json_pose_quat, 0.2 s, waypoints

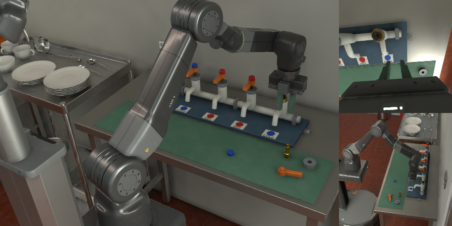R 655 -219 116, 0 1 -100, 0 -100 -1, 26. Base. Camera -482 -611 894, 66 51 -55, 56 -82 -9
{"arm": {"position": [0.655, -0.219, 0.116], "rotation": [0.004, -1.000, 0.000, 0.002], "gripper": 0.026}, "base": [0.000, 0.000, 0.000]}

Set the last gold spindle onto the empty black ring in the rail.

{"arm": {"position": [0.610, -0.241, 0.104], "rotation": [0.003, -1.000, 0.000, 0.003]}}
